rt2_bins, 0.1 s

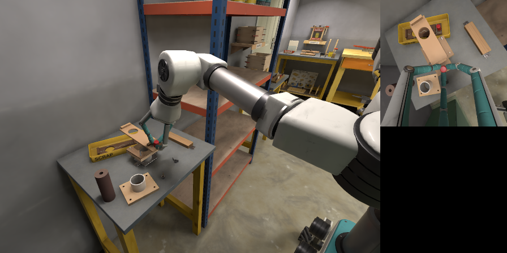R 487 -640 113, 3 -42 -91, -66 68 -33, 13, tips 0 -14 199, 11 6 199, -12 7 199. Base. Camera 725 -187 476, -56 -65 -51, -76 65 0

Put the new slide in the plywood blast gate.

0 129 128 128 128 128 128 255 128 128 128 128 128 128 128 128 128 128 128 128
